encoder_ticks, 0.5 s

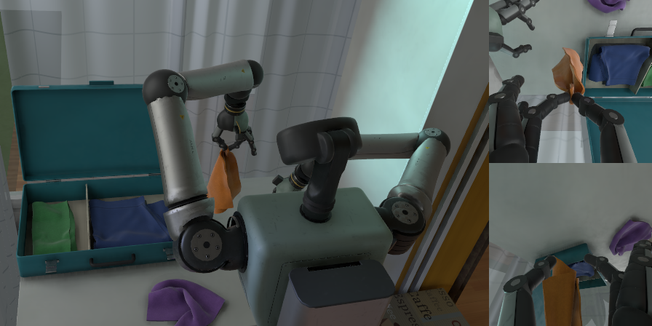R joints 103 48 -112 123 -48 -3 5, 489 -93 215, 18 42 -89, -92 39 -1, 44, tips 0 -32 145, 23 98 133, 0 30 147, -23 101 130. L joints 133 13 -116 91 -71 33 71, 566 45 419, 14 -2 -99, 9 100 -1, 0, tips 0 11 143, 23 -78 145, 0 -8 144, -23 -77 145. Torso joints 785. Base. Camera -670 447 1320, 76 -28 -59, -26 -96 13
3216,2595,777,3443,1502,2017,2108,44,0,-32,145,23,98,133,0,30,147,-23,101,130,3557,2191,734,3080,1240,2426,2858,0,0,11,143,23,-78,145,0,-8,144,-23,-77,145,785,0,0,2048

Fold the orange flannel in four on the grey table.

3194,2613,785,3448,1550,1998,2092,44,0,-31,145,23,102,129,0,30,147,-23,103,129,3558,2184,721,3063,1242,2437,2944,0,0,-12,130,23,-78,145,0,25,122,-23,-78,145,785,0,0,2048
